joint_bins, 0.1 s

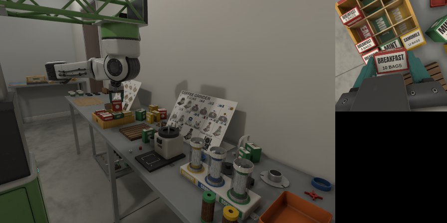R joints -125 85 90 106 -68 -80 -56, 487 485 185, 10 34 -94, 96 -27 0, 65. Torso joints 442. Base. Camera 23 -685 483, 59 75 -30, 79 -62 1

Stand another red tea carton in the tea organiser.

131 128 127 109 127 131 136 169 127 128 128 128
